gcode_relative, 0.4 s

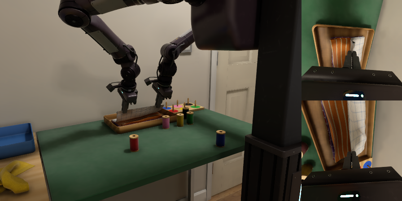R 543 30 859, 43 3 -90, 90 6 43, 2. L 536 210 860, 43 3 -90, 90 5 43, 2. Base. Camera -472 554 1164, 88 -42 -24, -44 -90 -2

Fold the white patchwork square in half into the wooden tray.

T1 G91 G1 X-21.7 Y-1.2 Z-16.9 A0.6 B-1.8 C0.0 S0.0
T2 G91 G1 X-21.7 Y-1.2 Z-16.4 A0.2 B-2.1 C0.0 S0.0
